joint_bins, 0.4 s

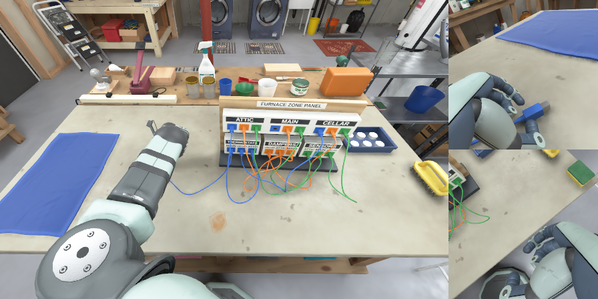R joints 152 55 37 83 74 -50 -8, 464 -332 347, -20 80 -57, 58 -38 -72, 20, tips 14 17 90, 14 62 92, 5 37 62, -8 34 56. L joints 83 23 -19 43 43 -62 136, 373 620 21, -5 58 -81, 100 9 0, 14, tips 14 -20 90, 14 -58 92, 5 -36 62, -8 -34 55. Torso joints 827. Base. Head 31 49. Camera 122 40 677, 56 34 -75, 52 -86 0

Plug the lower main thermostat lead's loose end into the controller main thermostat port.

128 128 128 128 128 128 128 62 128 128 128 128 128 128 128 128 128 128 128 128 124 130 130 125 128 126 131 49 128 128 128 128 128 128 128 128 128 128 128 128 128 128 128 128 128 128
